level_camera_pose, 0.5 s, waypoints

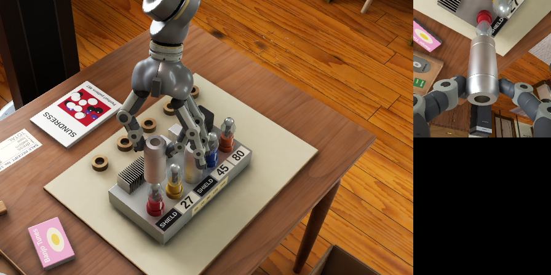R -41 852 716, -8 91 -41, 98 0 -18, 37, tips 0 -31 175, 30 95 176, 0 29 177, -30 95 176. Camera 1131, 5 75 65, 100 -7 0
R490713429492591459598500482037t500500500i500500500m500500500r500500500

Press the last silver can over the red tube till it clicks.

R490716429493590458598500483022t500528489m500458481
